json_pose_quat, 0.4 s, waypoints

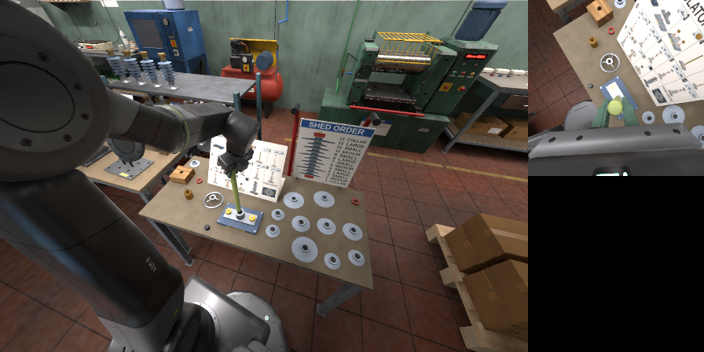R 186 -432 318, 37 -11 -92, -29 -96 0, 21. Base. Head -62 45. Camera -133 -74 763, 33 -63 -71, -89 -46 0
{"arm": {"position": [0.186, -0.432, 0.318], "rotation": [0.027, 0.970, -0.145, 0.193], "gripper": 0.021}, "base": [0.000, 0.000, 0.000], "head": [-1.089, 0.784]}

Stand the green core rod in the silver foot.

{"arm": {"position": [0.185, -0.432, 0.313], "rotation": [0.027, 0.970, -0.145, 0.191], "gripper": 0.000}}
